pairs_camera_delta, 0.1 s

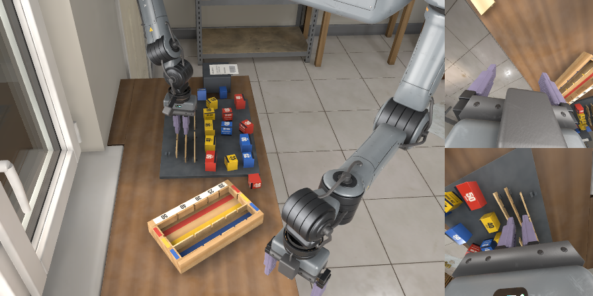R -131 -62 1341, -2 75 66, -99 -11 10, 17. L 139 266 821, -1 75 66, -78 -43 46, 94. Base. Camera 946, 1 -75 -66

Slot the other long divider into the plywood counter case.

R: position x=-17 y=-34 z=+43 rotation rx=+0.1 ry=-5.6 rz=-5.0 | L: position x=+0 y=+0 z=+0 rotation rx=-0.1 ry=+0.0 rz=+0.0 | base forward=+0 left=+0 turn_left=+0.0
